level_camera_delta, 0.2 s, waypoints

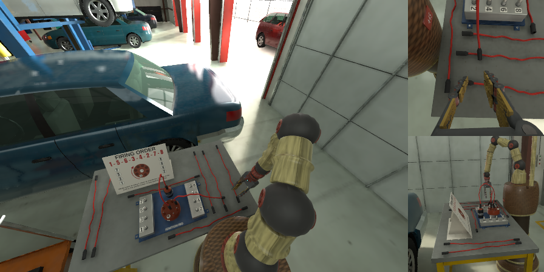R 230 937 384, -39 91 -12, -38 -4 93, 42. Base. Camera 1013, 0 71 70, 100 0 0

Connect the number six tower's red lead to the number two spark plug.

R497501500 B500500500
